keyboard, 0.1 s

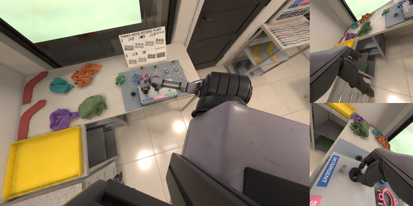R -85 842 396, -3 100 -4, -100 -3 1, 3, tips 14 33 124, 21 58 126, 5 45 63, -12 42 56, -28 40 51. L -164 710 -249, 0 100 0, 78 0 -63, 96, tips 15 12 123, 26 -105 124, 5 -106 125, -16 -106 122, -40 -102 103. Base. Camera 1732, 0 95 31, 100 0 0

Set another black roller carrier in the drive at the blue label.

R> z2 thumb 0 -1 -1 index 0 2 0
